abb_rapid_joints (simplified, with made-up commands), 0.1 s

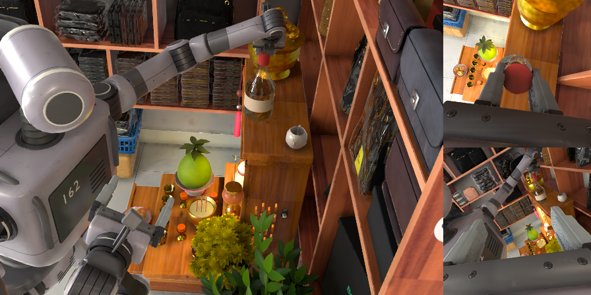R joints 60 34 -13 109 -54 76 -7, 358 -113 1265, -13 99 -7, 96 11 -26, 94. L joints 94 74 -64 62 -146 113 75, 350 741 1109, -22 58 -78, 95 33 -2, 36. Torso joints 356. Camera 681 -650 1913, -24 72 -65, 94 35 4
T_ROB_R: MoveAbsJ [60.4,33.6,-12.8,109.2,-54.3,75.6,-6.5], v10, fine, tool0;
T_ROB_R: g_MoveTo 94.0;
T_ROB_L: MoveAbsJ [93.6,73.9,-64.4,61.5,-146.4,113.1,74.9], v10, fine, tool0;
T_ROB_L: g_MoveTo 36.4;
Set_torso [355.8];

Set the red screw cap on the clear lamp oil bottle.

T_ROB_L: MoveAbsJ [93.8,74.5,-64.6,58.0,-147.4,109.5,71.8], v150, fine, tool0;
T_ROB_L: g_MoveTo 0.2;
